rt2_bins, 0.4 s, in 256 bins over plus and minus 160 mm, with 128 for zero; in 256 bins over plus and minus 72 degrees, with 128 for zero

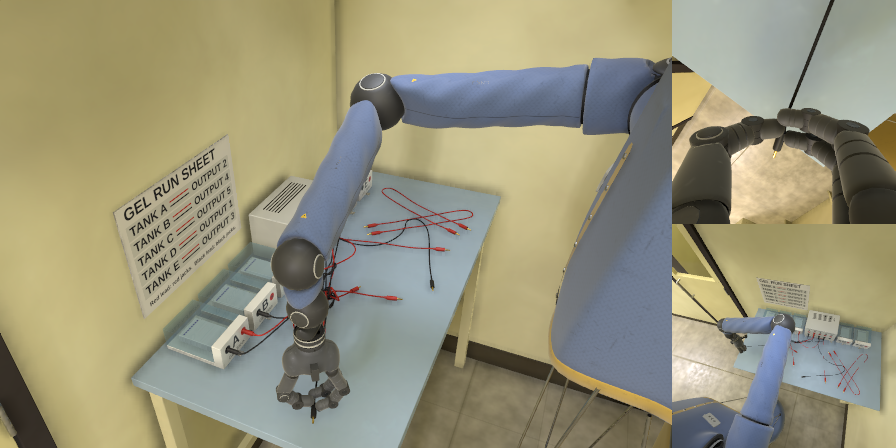R 566 239 80, -1 1 -100, -73 -68 0, 0, tips 0 -11 159, 15 2 158, -15 11 161. Base. Camera 136 843 1016, 43 -71 -55, -86 -51 -2

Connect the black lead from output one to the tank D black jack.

0 129 134 127 128 128 128 255 128 128 128 128 128 128 128 128 128 128 128 128
